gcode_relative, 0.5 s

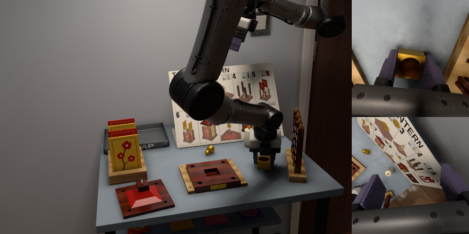R 364 -240 369, 34 -3 -94, 32 -94 14, 94. L 153 -58 32, 15 -27 -95, -88 -48 0, 42. Base. Camera -301 895 593, 61 -70 -36, -77 -64 -6

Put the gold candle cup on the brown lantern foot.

T2 G91 G1 X25.8 Y39.6 Z41.6 A-0.1 B0.0 C5.3 S31.8
